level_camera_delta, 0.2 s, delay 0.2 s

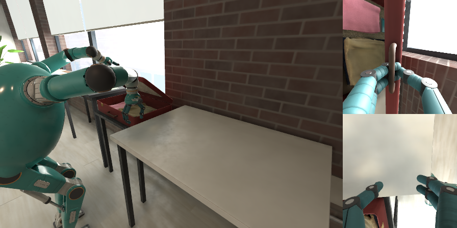R -204 375 844, 0 100 -1, -70 0 -72, 69, tips 0 -44 146, 12 43 146, -12 42 146. L -397 186 1289, 52 63 57, 43 -77 47, 0, tips 0 2 143, 12 -6 143, -12 -6 143. Base. Camera 552, 0 38 92, 100 0 0

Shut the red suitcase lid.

R499500499500500500501t500499500i500500500m500500500 L494498493496500503500t500504501i500496502m500496502 B500500500
